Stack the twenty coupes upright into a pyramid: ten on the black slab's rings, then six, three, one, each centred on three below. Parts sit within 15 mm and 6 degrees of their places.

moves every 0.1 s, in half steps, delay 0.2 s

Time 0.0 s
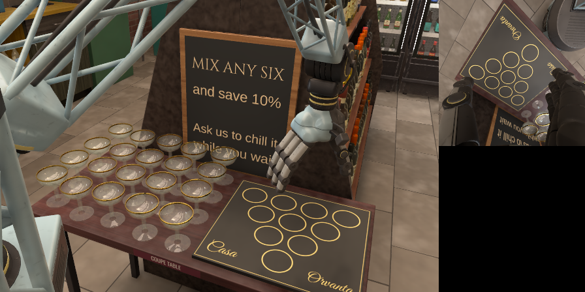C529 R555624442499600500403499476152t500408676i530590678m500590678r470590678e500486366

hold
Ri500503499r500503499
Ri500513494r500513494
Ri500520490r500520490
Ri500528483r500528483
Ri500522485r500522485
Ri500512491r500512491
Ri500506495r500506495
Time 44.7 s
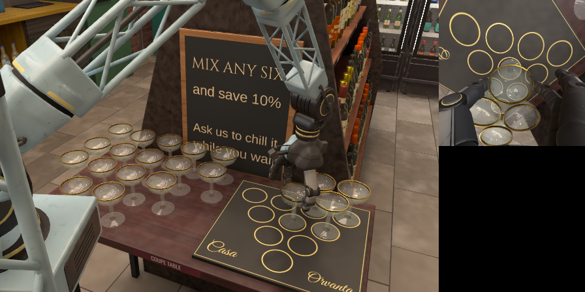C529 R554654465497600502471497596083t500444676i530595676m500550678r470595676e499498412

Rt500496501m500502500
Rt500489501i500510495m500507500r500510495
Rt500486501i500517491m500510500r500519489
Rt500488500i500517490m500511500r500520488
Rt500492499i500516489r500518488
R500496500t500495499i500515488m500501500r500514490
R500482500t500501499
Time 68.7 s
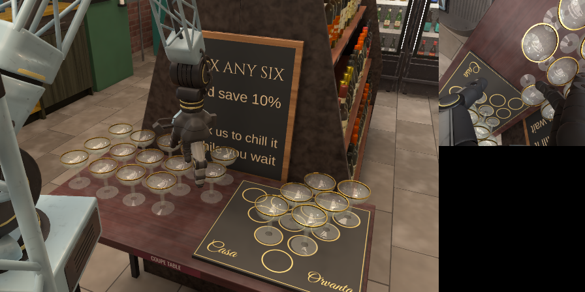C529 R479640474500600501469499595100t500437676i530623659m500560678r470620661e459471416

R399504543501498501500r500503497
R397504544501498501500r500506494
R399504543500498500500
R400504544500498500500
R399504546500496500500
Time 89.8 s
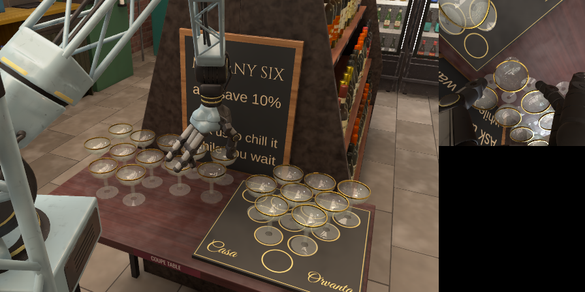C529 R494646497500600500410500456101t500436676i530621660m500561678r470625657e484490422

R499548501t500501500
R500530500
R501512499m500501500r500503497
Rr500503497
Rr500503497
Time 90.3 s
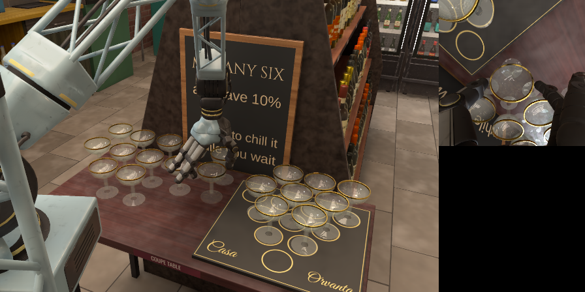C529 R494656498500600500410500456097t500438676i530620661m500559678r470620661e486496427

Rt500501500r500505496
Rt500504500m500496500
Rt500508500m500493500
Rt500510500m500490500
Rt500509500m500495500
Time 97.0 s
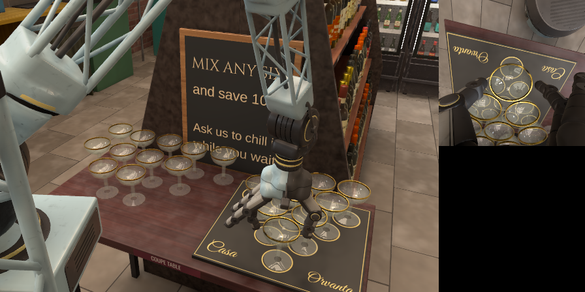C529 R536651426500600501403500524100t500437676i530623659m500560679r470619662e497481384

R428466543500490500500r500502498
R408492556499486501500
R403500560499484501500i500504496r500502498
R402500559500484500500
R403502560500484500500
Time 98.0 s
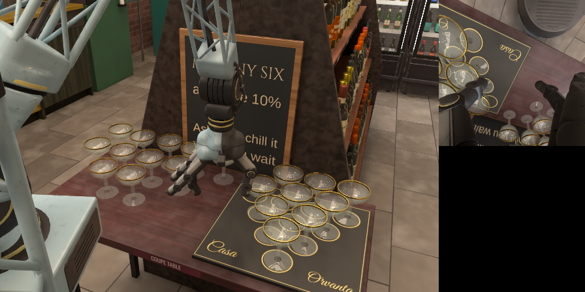C529 R498640450500600501400500503100t500437676i530622659m500560679r470623659e475469398

R402504559499482501500
R404504557500482503500
R402506559501484501500
R402506559500484500500
R402504559500482500500
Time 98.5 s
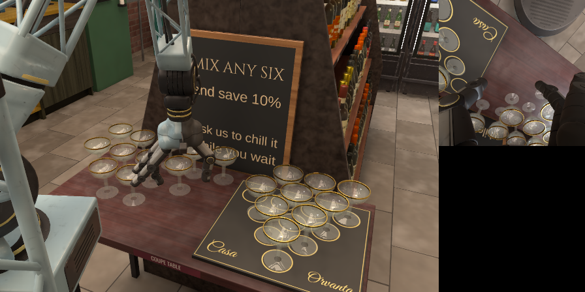C529 R472641465500600500401500487100t500437676i530622659m500560679r470623659e464470410

R404504557500482500500
R404504557501484501500
R402504559501484501500
R402504559500484500500
R402504559500482500500
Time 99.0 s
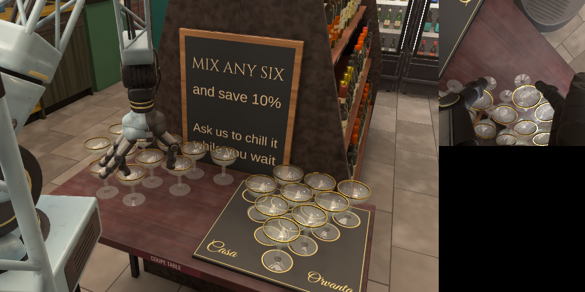C529 R447643480500600500404500473100t500437676i530622659m500560679r470623659e453472423

R402506559501482501500
R405506556501486501500
R408506553500488500500
R424508544500492500500
R447510531
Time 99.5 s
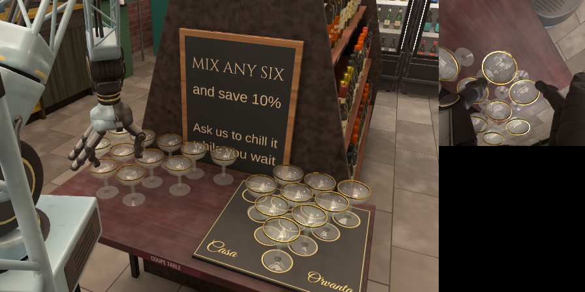C529 R422644495500600500409500459100t500437676i530622659m500560679r470623659e442478435

R475508514
R491504505
hold
hold
R501526499t500501500i500503497r500502498
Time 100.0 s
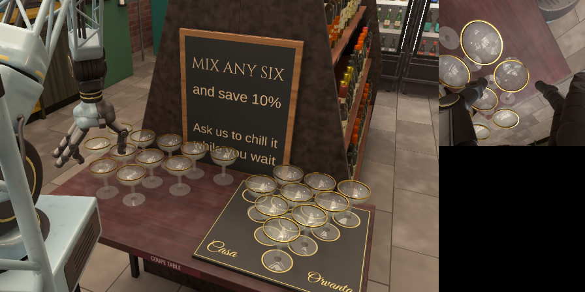C529 R410646502500600500410500456100t500437676i530622659m500560679r470623659e436482441

R503550500t500502500m500499499
R501558501t500505501i500501499m500494500r500500499
R500544503t500501500i500503497m500500499r500502498e486524526
R499524499i500505496m500501500r500505496
R500508500t500499500m500502500r500503497
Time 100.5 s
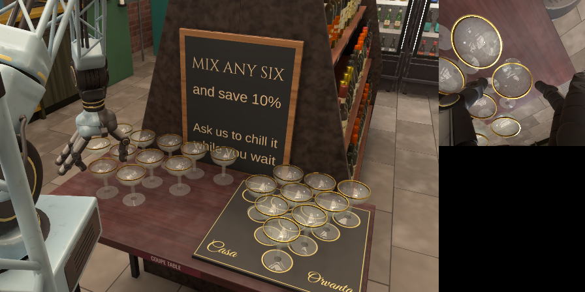C529 R410653502500600500410500456099t500438676i530621660m500559678r470622659e435487446

Ri500503497r500503497
hold
Rt500502500m500498500
Rt500505500m500495500
Rt500509500m500491500
Rt500511500m500489500
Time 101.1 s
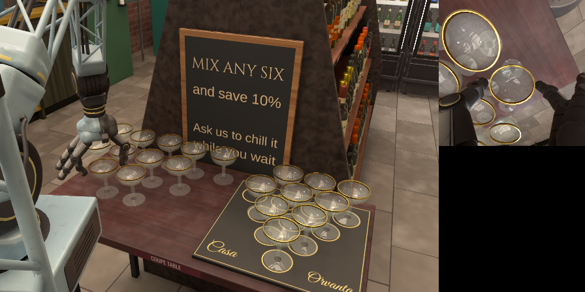C529 R410657502500600500410500456097t500439676i530624657m500559678r470624657e434488448

Rm500495500
Rt500495500m500499500
Rt500498500i500498502m500492499r500498502
Rt500504500i500493506m500485499r500493506
Rt500509500i500493506m500481498
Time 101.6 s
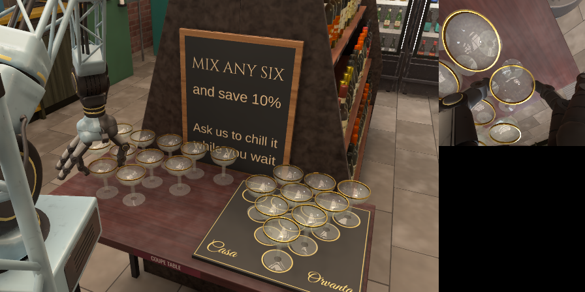C529 R410657502500600500410500456082t500446676i530624657m500552678r470624657e434488448

R500496500i500492506m500485498r500492506
R500482500t500513499i500492506m500483498r500492506
R500462500i500492506r500492506
R500430500i500492505m500484498r500492505
R499404499t500511499i500492505r500492505
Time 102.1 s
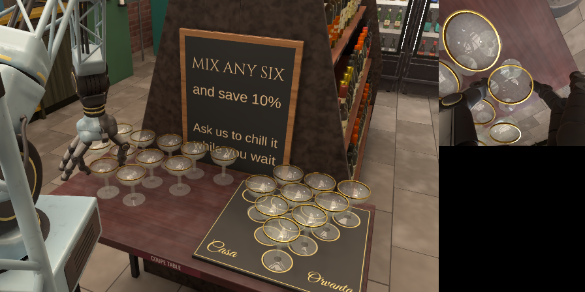C529 R410656502500600500410500456079t500445676i530615665m500547678r470615665e434488447

R501388499i500492505r500492505
R506388497i500492505r500492505
R523404498i500493504
R547426498
R579456498
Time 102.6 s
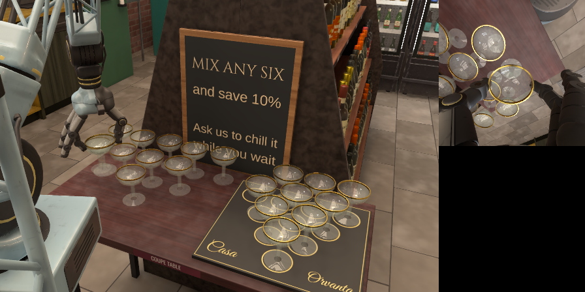C529 R411633502500600501410501456079t500446676i530603673m500548678r470603673e437474432

R602482497
R613496497t500510500i500498501
R613500497
R612498496
R612498496
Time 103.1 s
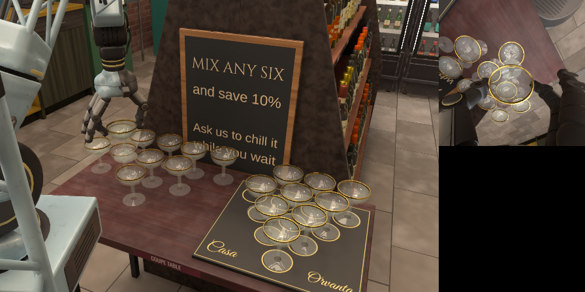C529 R431623501500600500410500456079t500446676i530599675m500548678r470599675e447470422

R612498496
R612500496
R612500496
R612500496
R612498496
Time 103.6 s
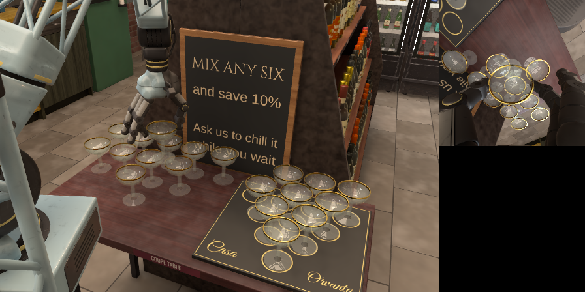C529 R457623501500600500410500456079t500446676i530597676m500548678r470599675e460472418

R612500496
R612504496
R611506497499498499500
R611512497
R608520497
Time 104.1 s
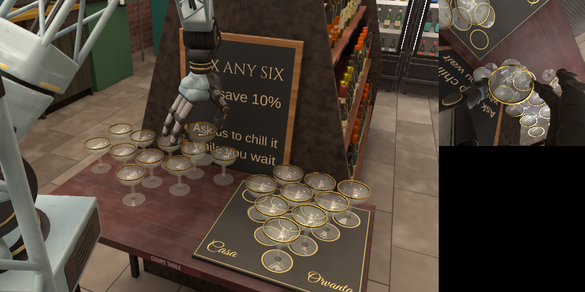C529 R489624500499600500410500456079t500446676i530597676m500548678r470599675e474477414

R599540497
R589558498
R581570497
R574568498
R555554499
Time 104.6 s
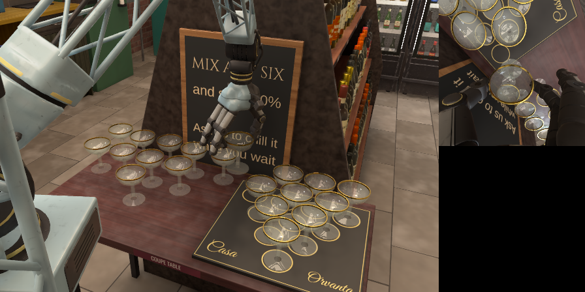C529 R516632499499600499411499455079t500446676i530597676m500548678r470599675e488489415

R534536499
R513516499
hold
hold
hold
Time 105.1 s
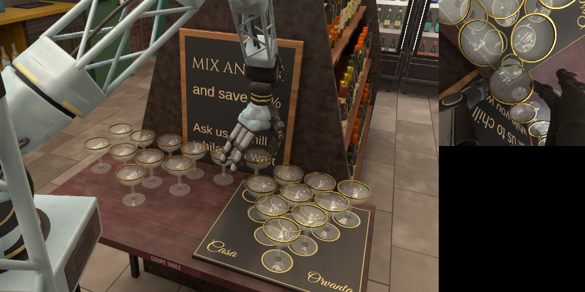C529 R529645498499600499411499455079t500446676i530597676m500548678r470599675e497499418

hold
hold
R497514497
R497530494
R499538496
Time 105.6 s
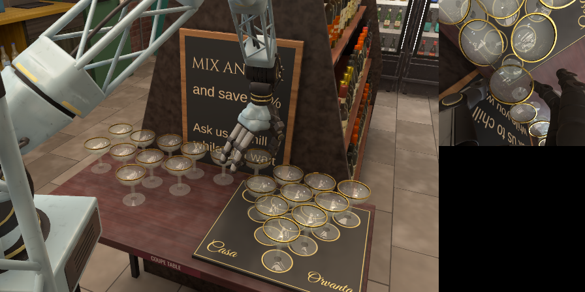C529 R529645499500600500411500455079t500446676i530597676m500548678r470599675e496499418

R499532499
R497522500
R500514500
hold
hold
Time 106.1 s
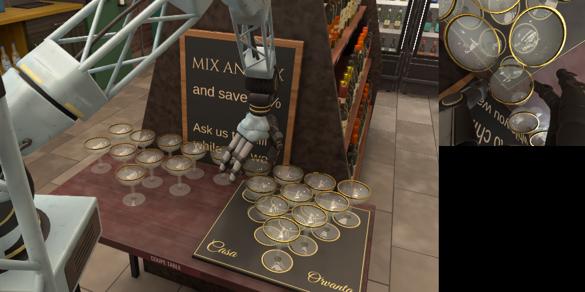C529 R528653498500600500411500455079t500446676i530597676m500548678r470599675e498503420

hold
R499500499t500508499m500487498
Rt500503500m500496500
Rt500499500m500501500
hold
R499500501t500499500
Rt500499500m500501500
Rt500497500m500503500
Rt500493500i500509495m500509500r500508495
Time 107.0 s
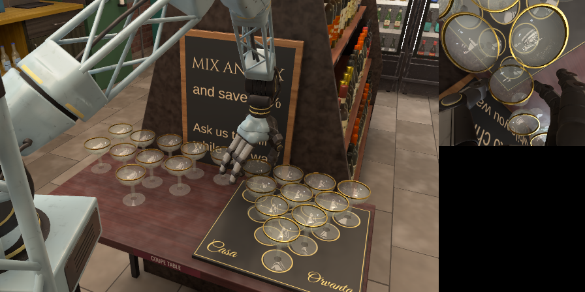C529 R528654498500600500411500455083t500444676i530597676m500550678r470599675e498504421

Rt500491500i500516490m500510500r500514491
Rt500494500i500520487m500507500r500515490
Rt500500499i500516489m500502500r500515489
R500488500t500499500i500512491m500502500r500513490
R500472500t500501500i500507494
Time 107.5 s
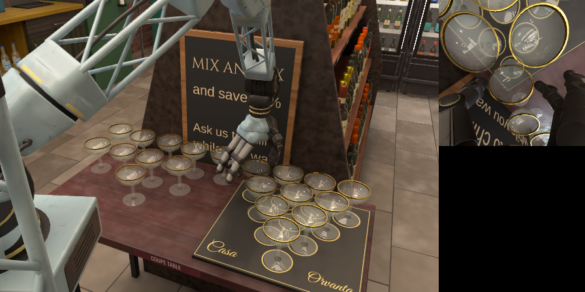C529 R528654498500600500411500455100t500436676i530611667m500559678r470611668e498504421

R496446498i500504496r500505496
R490422498r500502498
R463428498500502500500
R429456496i500501499
R401486498500502500500
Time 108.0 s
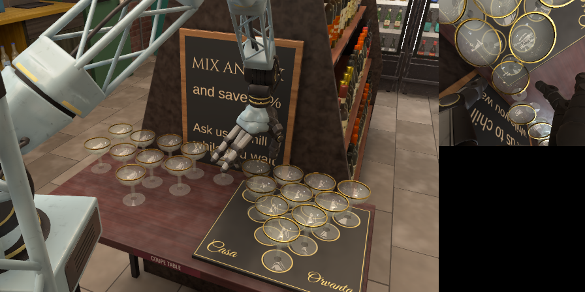C529 R527644498500600500411500455101t500437676i530623658m500561678r470624658e496498417

R391496496500504500500
R388502496
R390506494499504501500
R390510494
R388510496500502500500
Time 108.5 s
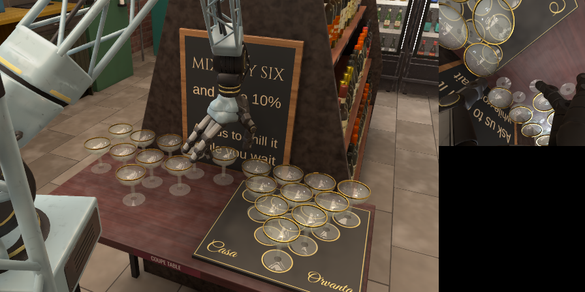C529 R504638497501600500409501458100t500437676i530624657m500561678r470624657e483486418

R388508496500502500500
R388508496500504503500
R390510494500504503500
R390510494
R388510496500502500500
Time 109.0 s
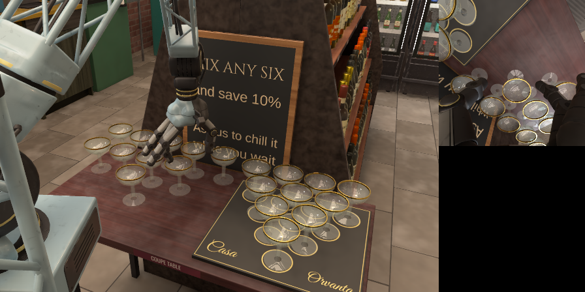C529 R475641495501600500408501460100t500437676i530624657m500561678r470624657e469481424

R388510496500504500500
R393510494
R395510495499502501500
R415512496499502501500
R442514498
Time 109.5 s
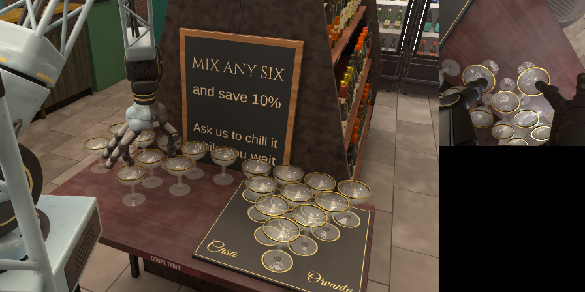C529 R446644494501600500407501463100t500437676i530624657m500561678r470624657e453478430

R472512499
R490504498501500501500
hold
hold
R503526500
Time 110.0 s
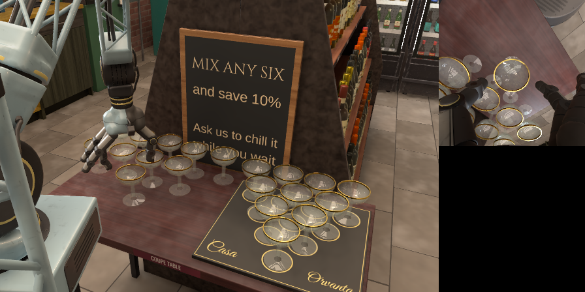C529 R433646493500600500407500464100t500437676i530624657m500561678r470624657e445478434

R504548499t500501500m500499500
R501554499t500505500i500498502m500493500r500498502
R499542499t500501500i500501500m500500499r500501500
R500524500t500504500i500499501m500495500r500499501
Rt500499500i500501499m500502500r500501499
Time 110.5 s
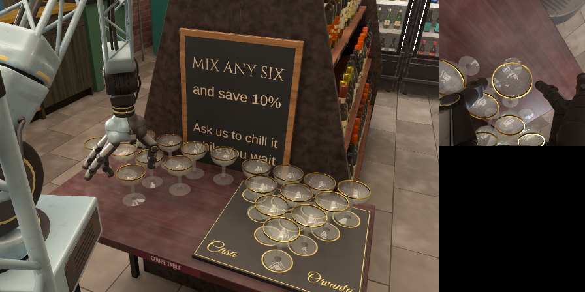C529 R433654493500600500407500464098t500438676i530624657m500559678r470624657e446483439

hold
R499498499t500499500i500501499r500504496
hold
hold
Rt500504500m500497500r500503497
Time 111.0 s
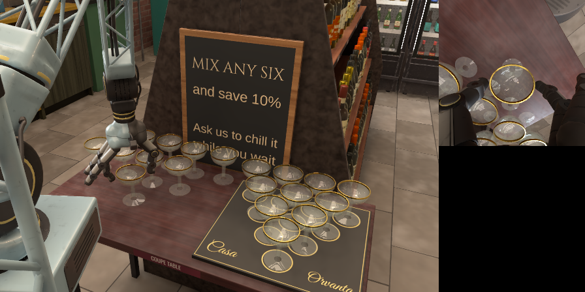C529 R433657493500600500407500464096t500439676i530625657m500559678r470622659e445485441

Rt500507500m500493500
Rt500510500m500490500r500503497
Rt500499500m500499500r500503497
Rt500503500i500497502m500494500r500502498
Rt500507500i500493506m500487499r500498501
Rt500513499i500492506m500480498r500495504
Rt500512499i500492506r500493505
